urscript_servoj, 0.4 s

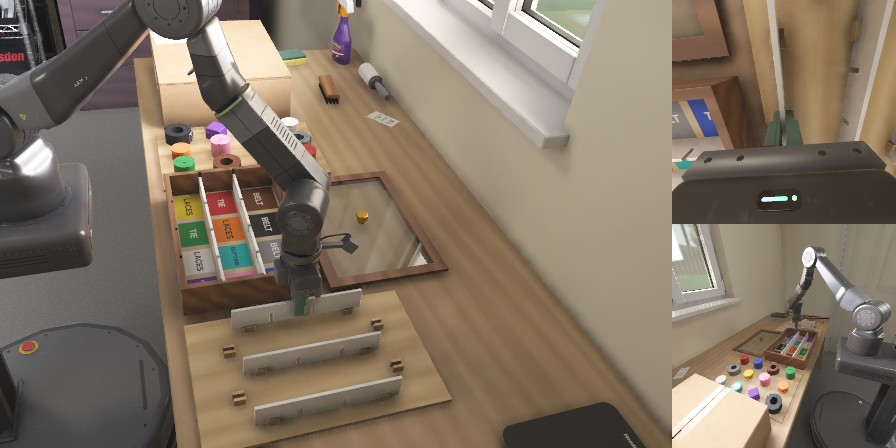R joints 28 61 76 0 43 -27, 525 -323 44, 0 -1 -100, -2 -100 1, 5. Torso joints 481. Base. Camera 290 -1059 853, 29 73 -62, 95 -31 8
servoj([0.4896, 1.0569, 1.3349, -0.0072, 0.7428, -0.4684])
rq_move(243)
set_torso([0.481])
set_base([0.000, 0.000, 0.0000])

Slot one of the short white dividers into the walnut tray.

servoj([0.4869, 0.9823, 1.3502, -0.0058, 0.8030, -0.4658])
rq_move(255)
